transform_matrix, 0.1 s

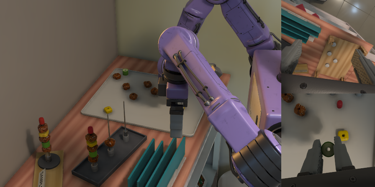R 384 -409 110, 0 -54 -84, -100 -1 0, 24. L 342 165 402, 0 0 -100, 0 100 0, 94. Base. Camera 314 1070 1089, 11 -82 -56, -99 -11 -3
right matrix: 0.012 -1.000 0.003 0.384 -0.839 -0.011 -0.545 -0.409 0.545 0.004 -0.839 0.110; gripper: 0.024
left matrix: -1.000 -0.001 -0.001 0.342 -0.001 1.000 0.000 0.165 0.001 0.000 -1.000 0.402; gripper: 0.094
base: 0.000 0.000 0.000

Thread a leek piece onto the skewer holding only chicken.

right matrix: 0.200 -0.972 0.125 0.416 -0.814 -0.236 -0.530 -0.348 0.545 0.004 -0.839 0.138; gripper: 0.021
left matrix: -1.000 -0.001 0.000 0.342 -0.001 1.000 0.000 0.165 0.000 0.000 -1.000 0.402
